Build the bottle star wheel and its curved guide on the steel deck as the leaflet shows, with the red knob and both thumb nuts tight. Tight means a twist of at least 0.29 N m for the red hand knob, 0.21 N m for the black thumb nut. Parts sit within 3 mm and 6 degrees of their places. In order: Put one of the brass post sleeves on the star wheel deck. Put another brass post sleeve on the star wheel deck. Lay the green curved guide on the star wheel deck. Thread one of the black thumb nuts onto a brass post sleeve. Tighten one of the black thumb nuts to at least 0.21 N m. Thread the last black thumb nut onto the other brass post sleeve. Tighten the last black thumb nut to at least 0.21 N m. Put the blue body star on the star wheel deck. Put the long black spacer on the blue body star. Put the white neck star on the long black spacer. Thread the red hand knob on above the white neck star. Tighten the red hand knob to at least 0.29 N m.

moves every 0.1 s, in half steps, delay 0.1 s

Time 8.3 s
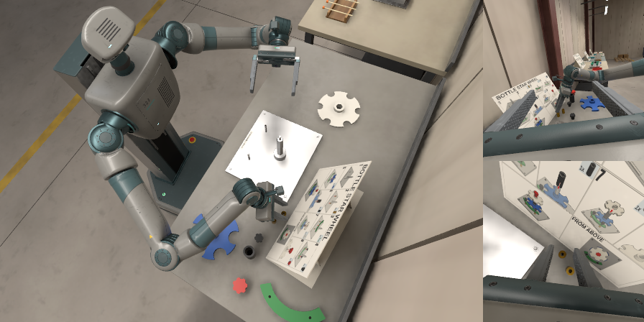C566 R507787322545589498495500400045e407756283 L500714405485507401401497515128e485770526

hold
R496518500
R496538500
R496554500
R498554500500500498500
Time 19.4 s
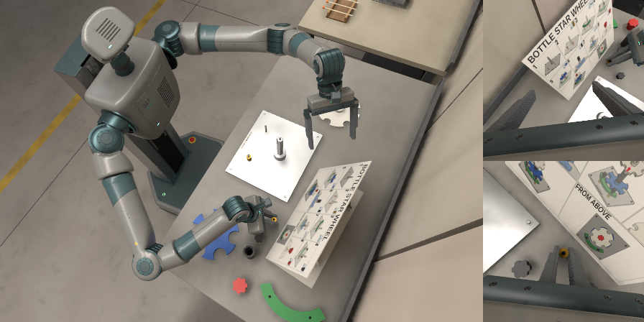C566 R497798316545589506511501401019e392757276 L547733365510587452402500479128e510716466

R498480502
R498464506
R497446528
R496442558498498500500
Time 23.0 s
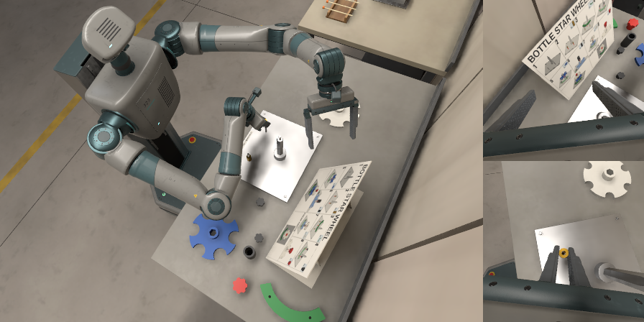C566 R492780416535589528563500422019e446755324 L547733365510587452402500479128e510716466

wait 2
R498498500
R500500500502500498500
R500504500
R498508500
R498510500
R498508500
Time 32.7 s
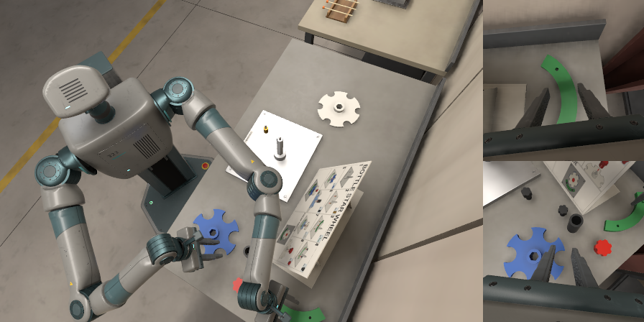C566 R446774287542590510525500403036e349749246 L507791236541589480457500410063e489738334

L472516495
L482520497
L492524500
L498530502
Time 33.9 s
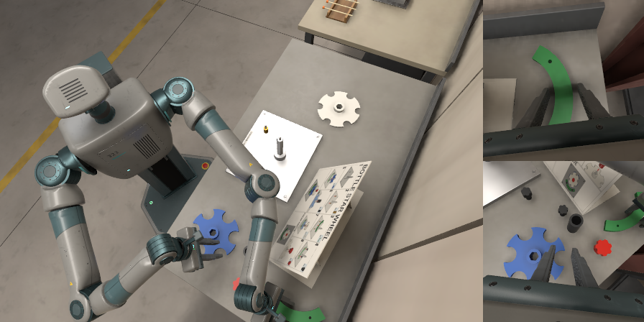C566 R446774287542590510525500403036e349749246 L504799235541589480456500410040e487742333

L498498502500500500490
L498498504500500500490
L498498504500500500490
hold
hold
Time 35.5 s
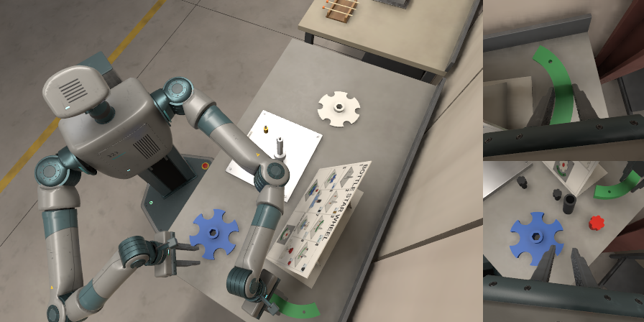C566 R423767279541591504509500400036e330744241 L496778246536590476442501419040e498734342

R371462462502532506500 L429418606506544506500e558466564
R371462460500532506500 L429418606506546506500e556446564
R373462462500532504500 L428420608506548504500e556424568
R375462462500530504500 L426418608504548504500e550426568
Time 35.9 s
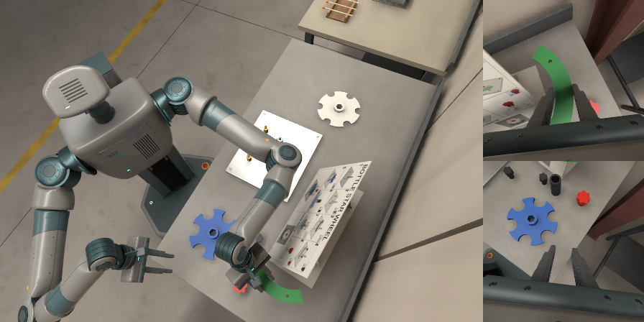C566 R403761272540592497491500400036e310739239 L484764263526592470423501436040e508727353

R385464466500526504500 L426418608504548504500e542432563
R399468471500522502500 L426416608502548504500e538428567
R417474475500516502500 L429416606502546502500e534428565
R433480480500512502500 L431416604500544502500
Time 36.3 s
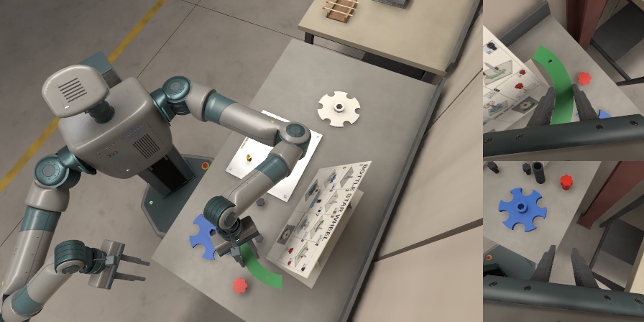C566 R384755266538592491477500403036e292733242 L471749282515592463408500462040e515715365

R450484486500508502500 L435420596500538502500
R464488491500506502500 L443426586500532502500
L452438572500526500500
L460448559498520500500
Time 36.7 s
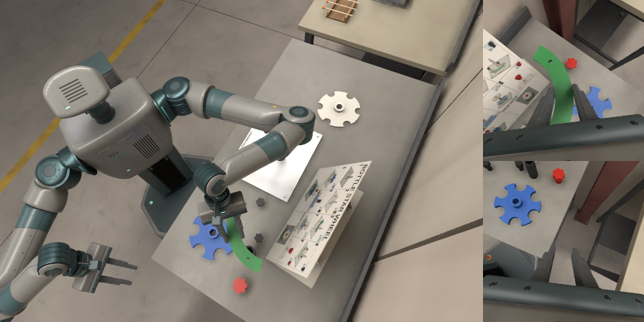C566 R378754265537592490474500403036e284732244 L463739294509592461403500477040e517707372

L471462543
R498498502 L479472531500508500500
L487484520
hold
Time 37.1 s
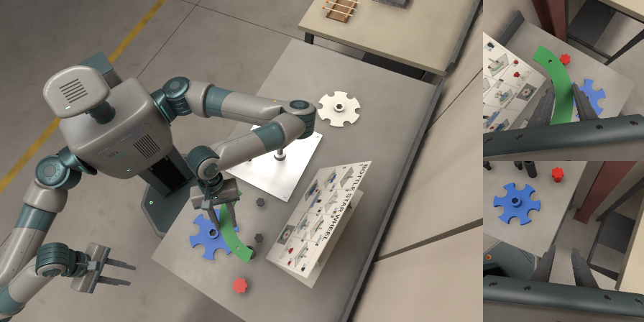C566 R378754265537592490474500404036e284732244 L459734299507591460401500483040e518704373

hold
R500498502
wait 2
B498502503
B494509514
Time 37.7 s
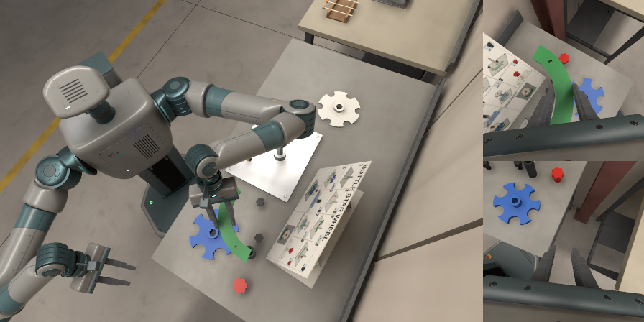C566 R378754265537592490474500404036e284731244 L459733300507592460401500483040e518703374

B487518530
B481527545
B475534556
B471539565
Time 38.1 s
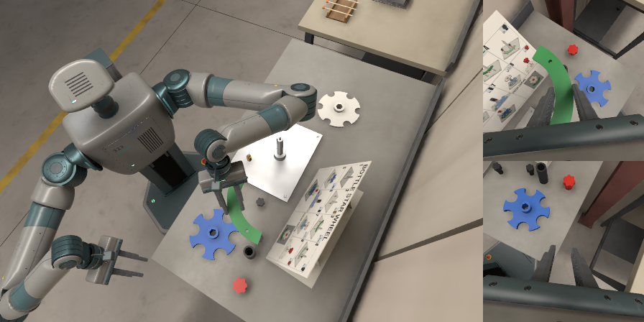C566 R395754277538592494484500401036e309731248 L471733321511592461404500473040e523703407

B468541570
B468541570
B470539567
B474535560
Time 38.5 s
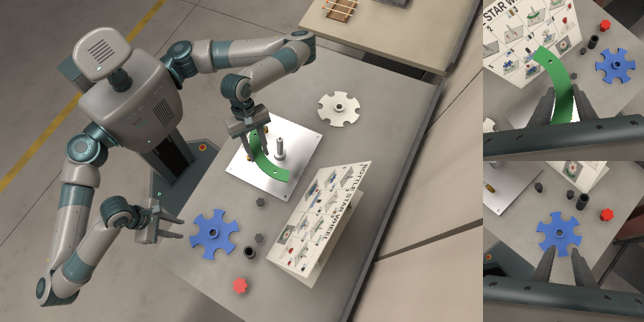C566 R424754309538592502505500400036e345731262 L490733368518591464411500454040e522703462

B479528549
B485521536
B491512521
hold
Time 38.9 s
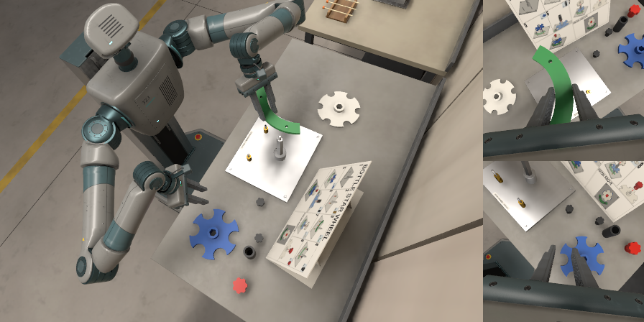C566 R439754333537593506518500402036e363732273 L497733399523591466418499442040e517704491

hold
hold
hold
hold
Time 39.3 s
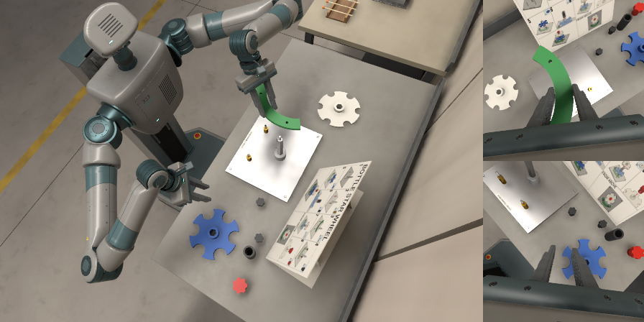C566 R439754332537592507518500402036e363732273 L496734399523592467419500442040e517703491

hold
hold
hold
L490510502500508500500
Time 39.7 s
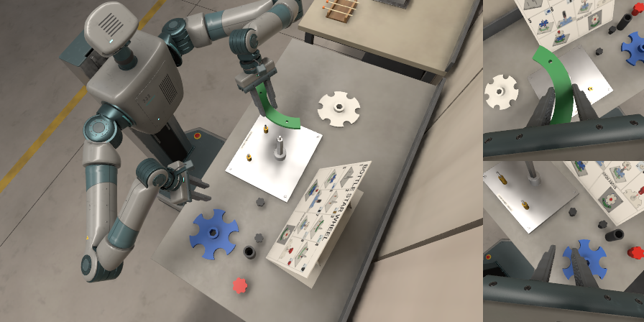C566 R439754332538592507518500402036e363731273 L496733400523591467419500442040e517703491

L482524503498518500500
L470542503498532500500
L462554501496542502500
L456562501496552502500
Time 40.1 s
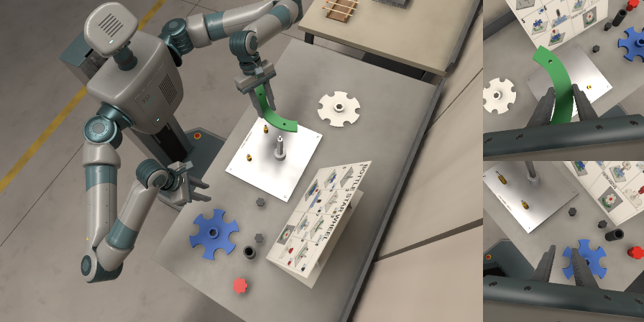C566 R439754332538592507518500402036e363731273 L493738399520591464413500452040e518709493

L454566499496558502500
L452568498496564500500
L454568501496566500500
L456570503496566498500
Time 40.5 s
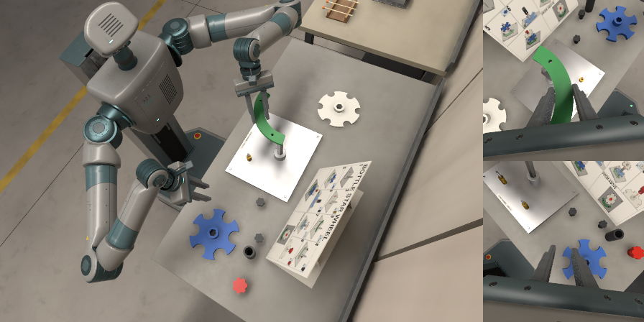C566 R439754332538592507518500402036e363731273 L486749399506591458401498483040e517721498

L460572507494564498500
L464576509494562498500
L470578511496560498500
L476578513498556500500e487556526
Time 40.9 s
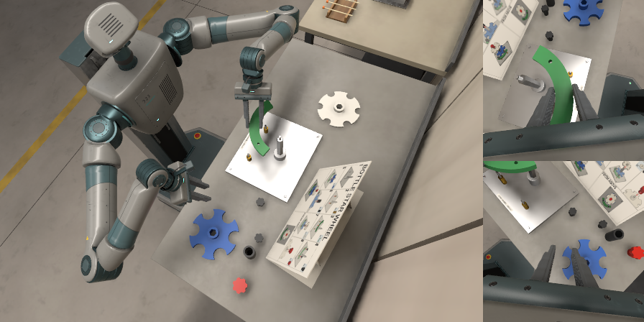C566 R439754332538592507518500402036e363731273 L480762399491589456402500520040e516732503

L482576513498550500500e485550520
L488568512498540500500e487542518
L492560508498530500500
L496546506500518500500
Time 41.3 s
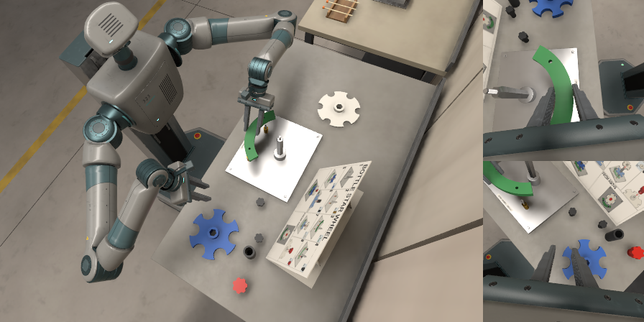C566 R439754332538592507518500402036e363732273 L477774401479589459411500546040e514740507

L498532504
L498518502
hold
hold
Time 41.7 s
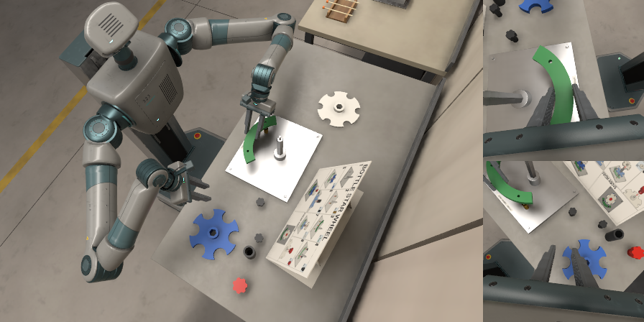C566 R439754332538592507518500402036e363732273 L477780402477589461414499551040e513742507

hold
hold
L498498500500500498500
L498502500
L498506500498500498500
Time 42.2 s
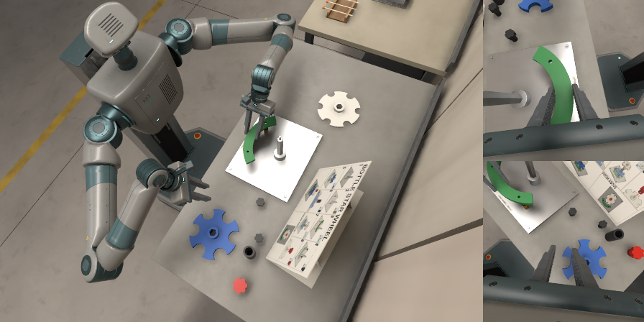C566 R439754332538592507518500402036e363732273 L477780401477589461414500551040e513742507

L498508500
L500510500
L500510500
L500508502
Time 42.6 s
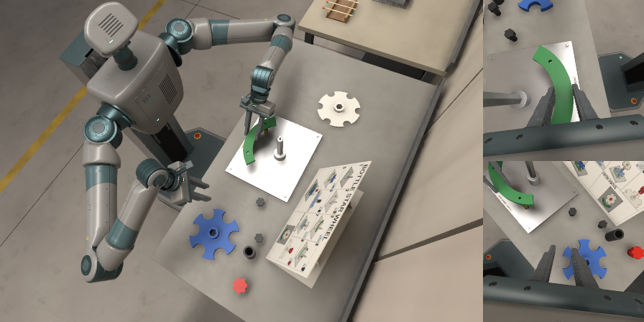C566 R439754332538592507518500402036e363732273 L477782401477589460414501551040e512744507

L498504502
hold
hold
hold
L498508502
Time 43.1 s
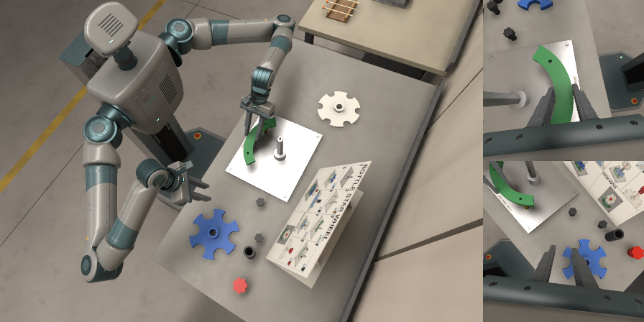C566 R439754332538592507518500402036e363732273 L477783401477589460414501551040e512744507

L498516502
L500524502
L500524502502500500500
L500520502
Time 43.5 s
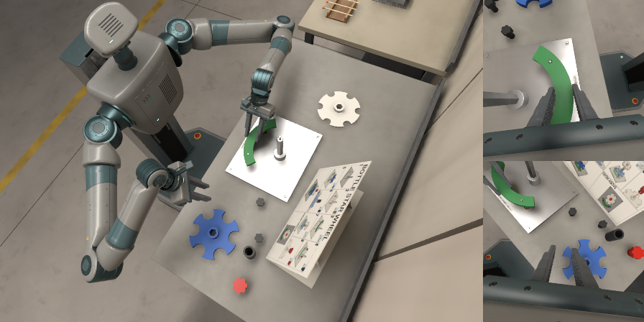C566 R439754332538592507518500402036e363732273 L477787401477589461414500551040e512746508

L498514500500500500516
L498510502
hold
hold
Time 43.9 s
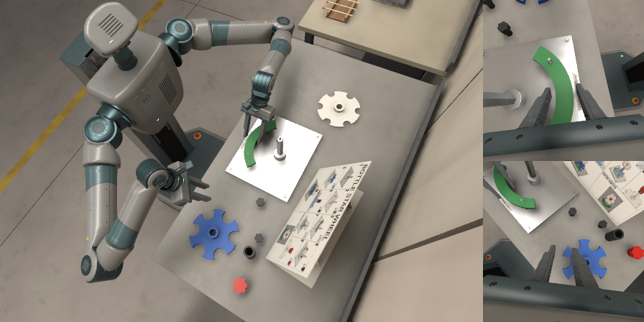C566 R439754332538592507518500402036e363732273 L477788401477589461414500551056e511747508

hold
hold
L498480500
L498462500
L498440490504498498500
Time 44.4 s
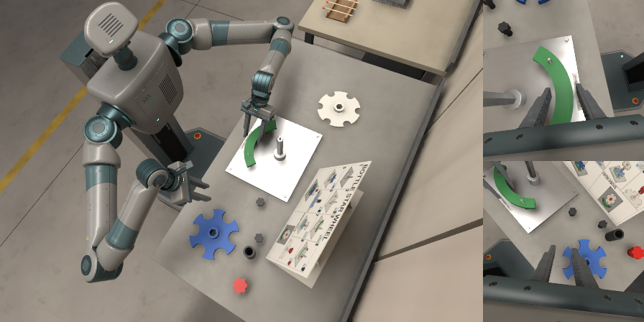C566 R439754332538592507518500402036e363732273 L477785401477589461414500550056e512746508

L497432476508494500500
L498446440518482501500
L501470408528468501500
L506492384536452499500
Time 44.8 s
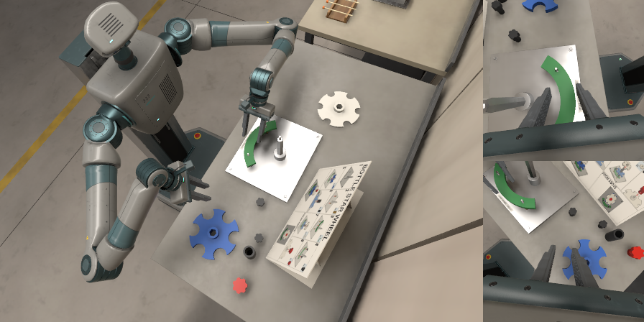C566 R439754333538592507518500402036e363732273 L477778393480592466410496543056e516740493

L510504376540442499500
L512510374540432497500e488452308
L516512376538424497500e474456315
L518512377534418495500
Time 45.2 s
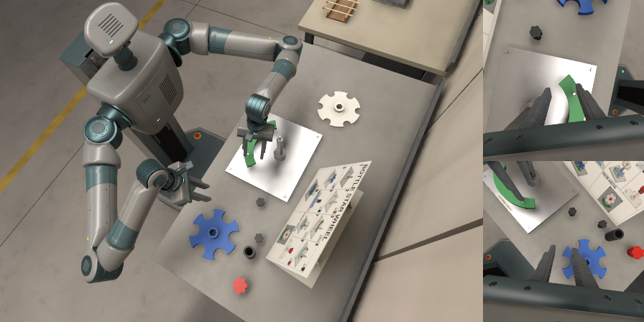C566 R439754332537592507518500402036e364731273 L479779372489598484401490507056e515733461

L518512379528414493500
L516512378522414493500
L516512380518416493500
L514514390514424492500
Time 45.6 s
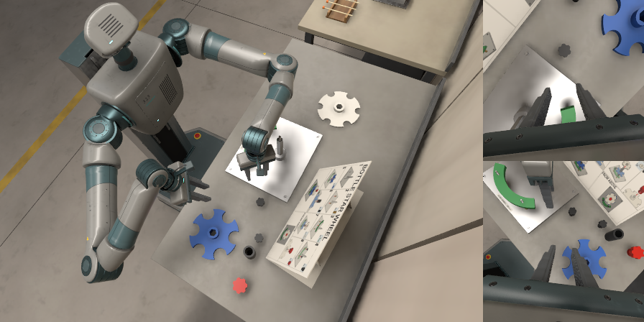C566 R439754332538592507518500402036e364731273 L482781352496600496409495459056e507728435

L511516400508434492500
L509520418504448494500
L506522438502460494500
L503524460500474496500
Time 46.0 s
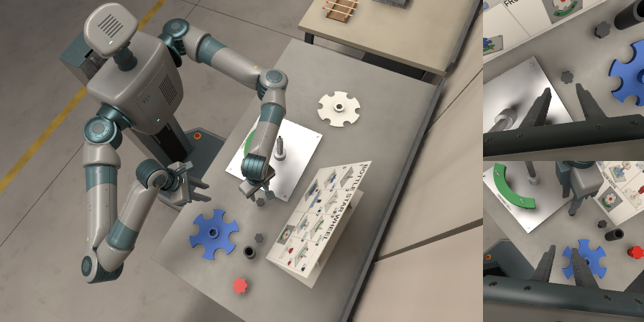C566 R439754332538592507518500402036e364731273 L483784337499600501427500432056e498727420

L503522478498484498500
L502516490
hold
hold
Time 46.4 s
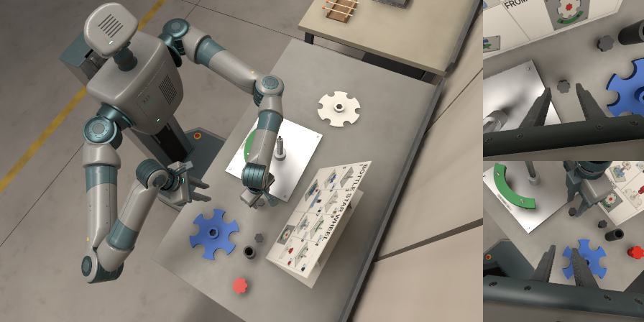C566 R439754332538592507518500402036e364731273 L483787334500600501432500427056e496728418

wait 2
L500498504
hold
L502498506
L502498506
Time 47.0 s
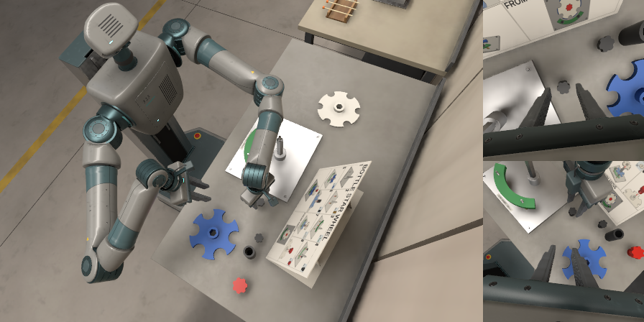C566 R439754332538592507518500402036e364731273 L484788334500600500432500427056e496728418

hold
hold
hold
L496516504
L494532504
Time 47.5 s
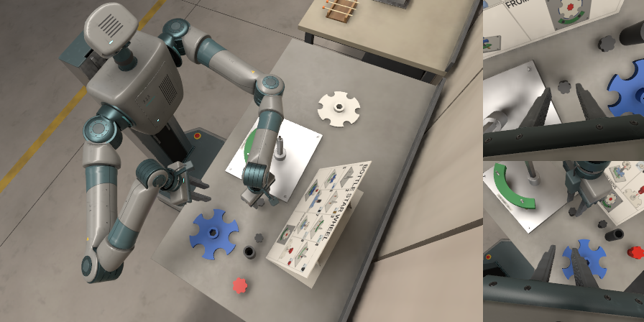C566 R439754332538592507518500402036e364731273 L484788334500600500432500427056e496728418

L494546504
L496546502
L498536502
L498524502
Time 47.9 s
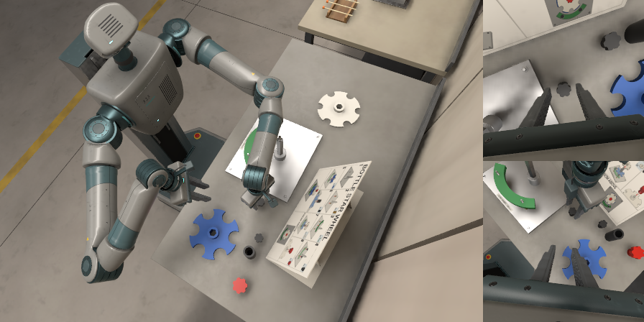C566 R439754332538592507518500402036e364731273 L483796334500600500432500427056e496733418

L498514502
hold
hold
L500498504500498500460
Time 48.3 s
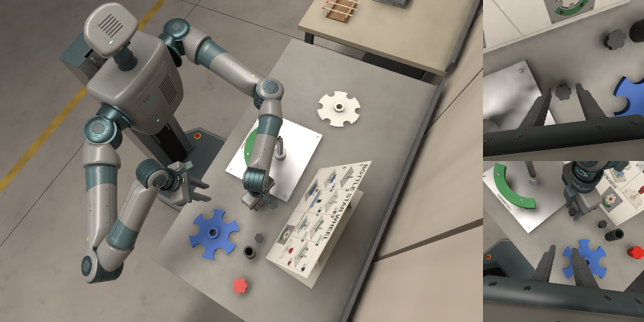C566 R439754332538592507518500402036e364731273 L483798334500600500432500427056e495734418

L500498504500498500460
L500498504500500500460
L500498502500500500490
L500498502500500500490
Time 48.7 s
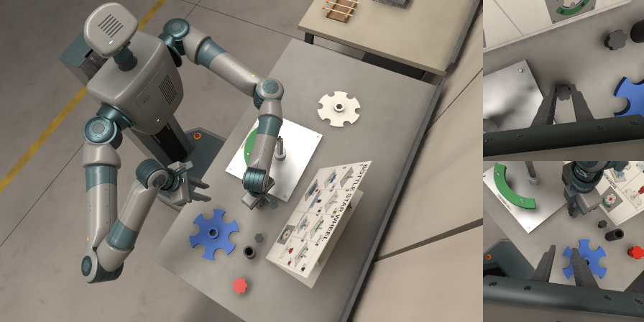C566 R439754332538592507518500402036e364731273 L483798334500600500432500426031e495734418

L500498502500500500490
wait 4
L498482502
L498462506
L499438520498494500500
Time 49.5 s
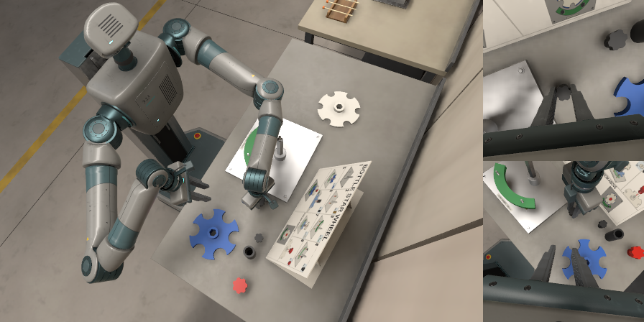C566 R439754332538592507518500402036e364731273 L483797334500600501432501426031e495733418

L503426542500488500500
L508432576500480500500
L511450606500474502500
L512468628500470502500e563490606
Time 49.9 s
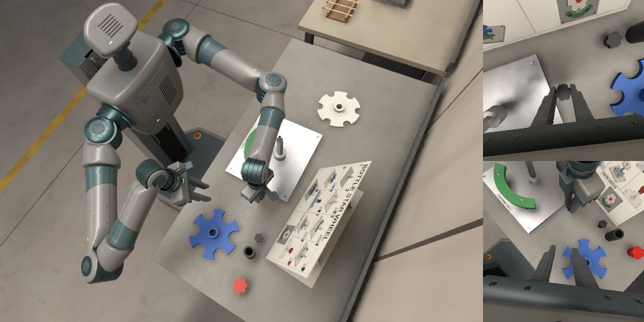C566 R439754332538592507518500402036e364731273 L484786342501600500438500422031e502728427

L514478637502466502500e562478618
L513480641502462502500
L511480640502460502500
L511480640502460502500
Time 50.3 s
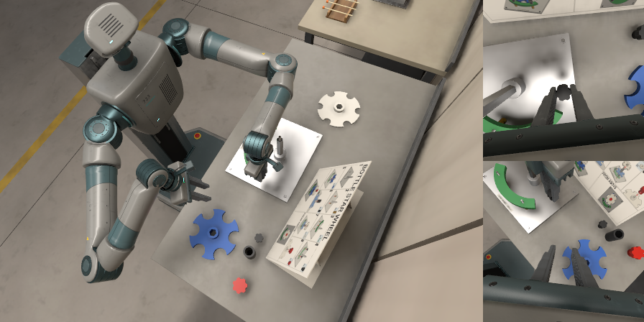C566 R439754332538592507518500402036e363731273 L486782363501600499454499411031e512725447

L511478640502458502500
L512474638502458502500
L512472638502460502500
L512470636504462502500e518460629
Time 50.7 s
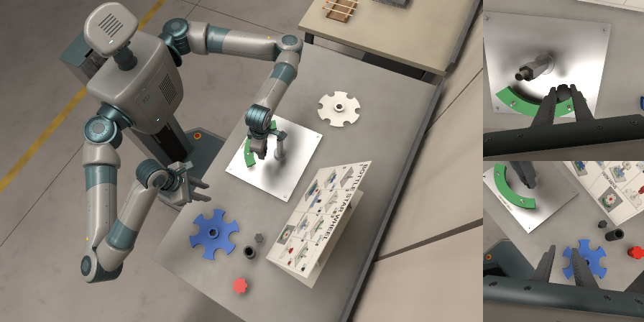C566 R439754332538592507518500402036e363731273 L488778385500600499476499403031e517724468

L512472632504466502500e512452628
L512478622502470502500
L509490608502474502500
L507508582502480500500
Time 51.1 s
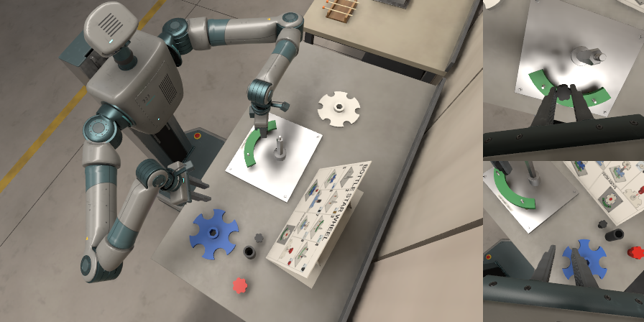C566 R439754332538592507518500402036e363731273 L490774406500600499495499400031e518718488

L504524558502486500500
L501530532
L499528516
hold
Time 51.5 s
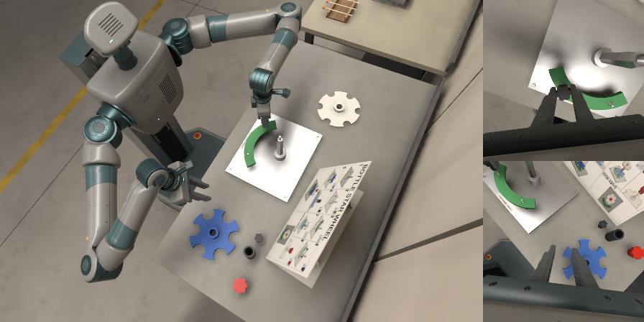C566 R439754332538592507518500402036e363731273 L491778415500600500503500400031e518721495

hold
L498502502
hold
hold
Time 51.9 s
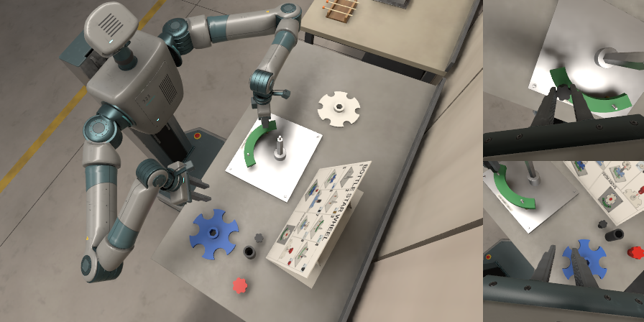C566 R439754332538592507518500402036e363731273 L491780416500600500503500400031e518722495

hold
hold
hold
L498498500
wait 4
L500500500
hold
L500504500
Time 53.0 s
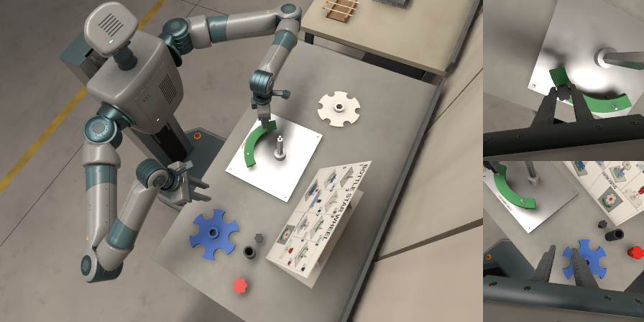C566 R439754332538592507518500402036e363731273 L491780415500600500503500400031e518722495

L500506502
L500508502
L500508502
L500508502
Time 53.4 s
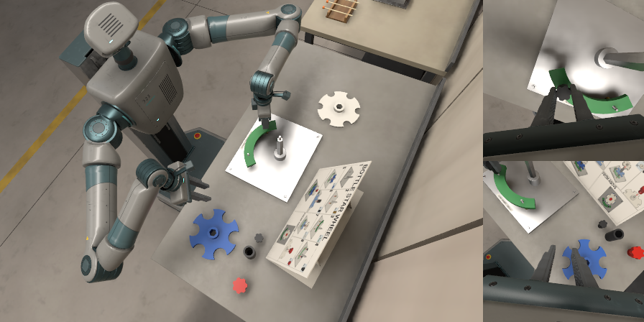C566 R439754332538592507518500402036e363731273 L491781415500600500503500400031e518723495

L498508502
L498508502
L498508502
L498508500
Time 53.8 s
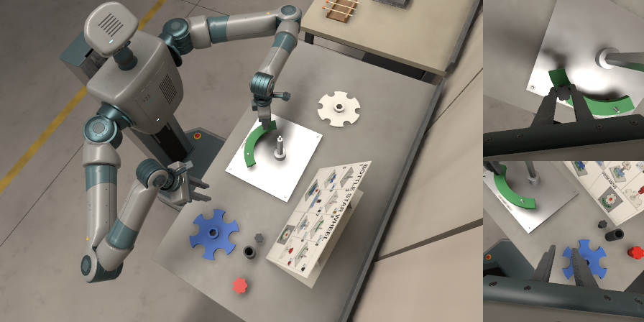C566 R439754332538592507518500402036e363731273 L491783415500600500503500400031e518724495

L498506500
L498498502
hold
hold
